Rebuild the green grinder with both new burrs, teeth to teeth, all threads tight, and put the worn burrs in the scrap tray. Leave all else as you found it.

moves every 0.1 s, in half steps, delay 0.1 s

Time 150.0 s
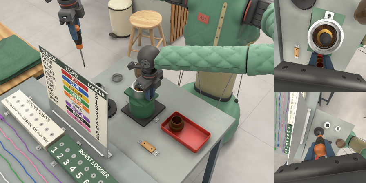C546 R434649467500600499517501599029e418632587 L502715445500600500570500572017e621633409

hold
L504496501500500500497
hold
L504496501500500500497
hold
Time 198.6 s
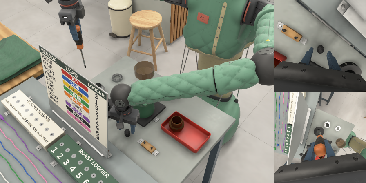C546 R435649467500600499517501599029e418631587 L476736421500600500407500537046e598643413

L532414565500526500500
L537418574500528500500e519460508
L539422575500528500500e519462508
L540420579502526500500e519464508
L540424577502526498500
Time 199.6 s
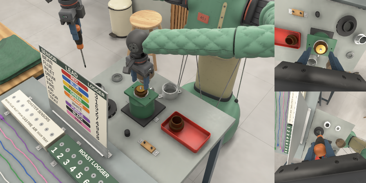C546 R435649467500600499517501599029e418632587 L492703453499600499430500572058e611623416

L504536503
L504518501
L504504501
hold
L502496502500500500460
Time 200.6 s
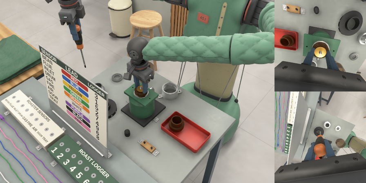C546 R435649467500600499517501599029e418632587 L493711454500600500431500573037e610627415

L504498501500500500490
hold
hold
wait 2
L502476500
L505454497
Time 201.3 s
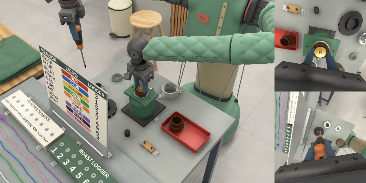C546 R435649467500600499517501599029e418632587 L493711454500600500431500573037e610627415

L510448481e512486502
L518462461
L528490436
L534518415
L537538403
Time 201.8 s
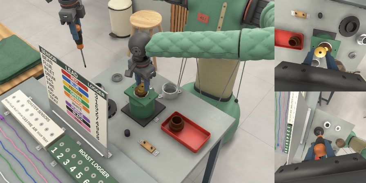C546 R435649467500600499517501599029e418632587 L496703447500600500431500573037e616624414

L536544407
L534556415e528546479
L531568424e520548481
L526584438e508556481
L521594455e499562482
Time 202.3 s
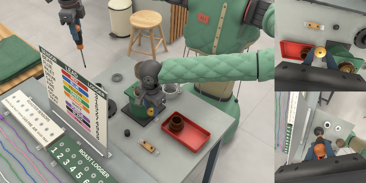C546 R435649467500600499517501599029e418632587 L504717423500600500431500573037e627634408

L513594472e488558486
L509590485e482556488
L503568496e479546492
L502548500e481536494
L502530502
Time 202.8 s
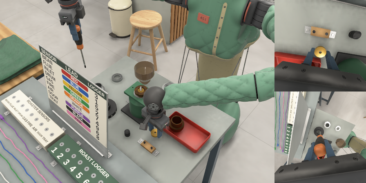C546 R435649467500600499517501599029e418632587 L506741416500600500431500573037e627646405

L502518500500500502521
L504510501
L504502501
hold
hold
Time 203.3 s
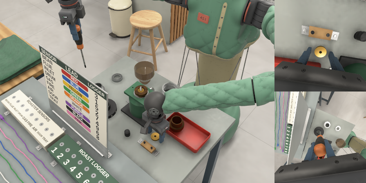C546 R435649467500600499517501599029e418632587 L506746416500600500431500573058e626649404

hold
L502474500
L502448502500500500519
L501416504
L500400510e498460510
L496388520e493452513
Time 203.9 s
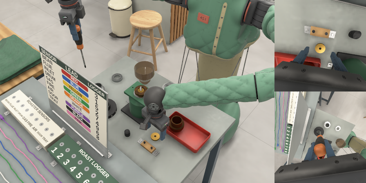C546 R435649467500600499517501599029e418632587 L506737417500600500431500573077e628645405

L490388531e485454515
L486392542e481458517
L484402554e472460517
L477414569
L472426582
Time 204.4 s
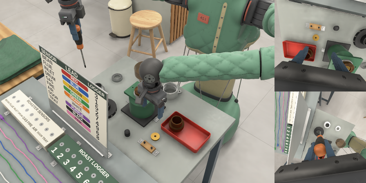C546 R435649467500600499517501599029e418632587 L503710425500600500431500573077e627630409

L468444594
L468462596
L471496590e435492518
L476530573
L488558542
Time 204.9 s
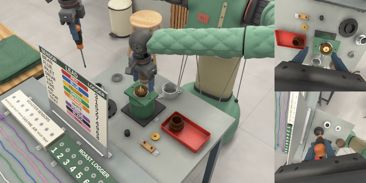C546 R435649467500600499517501599029e418632587 L495698448500600500431500573077e616621415

L496570520
L503562505
L502538500
L504518501
hold
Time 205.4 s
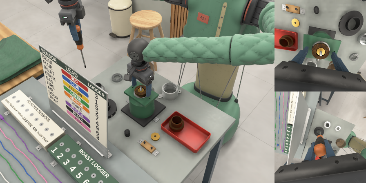C546 R435649467500600499517501599029e418632587 L493713454500600500431500573077e610627414

hold
L502496500500500500460
L502498500500500500460
L502498500500500500460
L502498500500500500490
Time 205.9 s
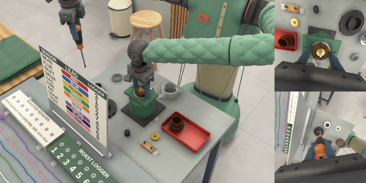C546 R435649467500600499517501599029e418632587 L493714454500600500431500573057e609628414

L502498500500500500490
L502498500500500500490
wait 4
L504476501
L504454499500502500500
L511436494500506500500e511480506
L523438488500510500500
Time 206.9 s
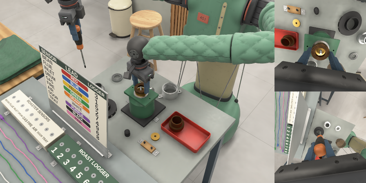C546 R435649467500600499517501599029e418632587 L493708454500600500432500573057e610626415

L546462470500516500500
L569490450500524500500
L583516438500528500500
L583526438500528500500e579538472
L583530438500528500500e580536476
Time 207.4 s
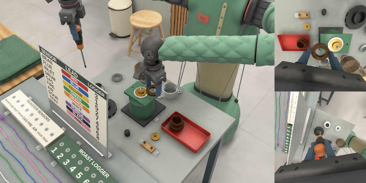C546 R435649467500600499517501599029e418632587 L508705443500600500447500585057e626626411

L585528439500528500500e583540479
L587528439500530500500e583542483
L585528439500530500500e580542487
L585530437500530500500e581542491
L585532439500528500500e576542494
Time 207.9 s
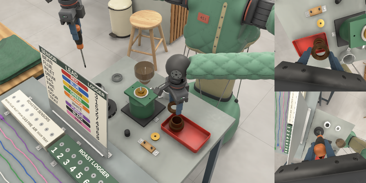C546 R435649467500600499517501599029e418632587 L529713426500600500472500596057e650635407

L580540442498528500500e572546495
L571548448498526500500e558544497
L547554468500520500500e529540495
L521548484500512500500
L507530497500506500500
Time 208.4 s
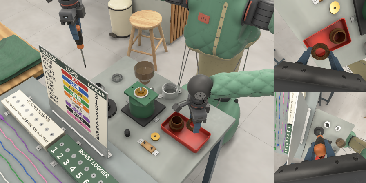C546 R435649467500600499517501599029e418632587 L545725414500600500493500600057e669644406

L502510500
hold
hold
hold
hold
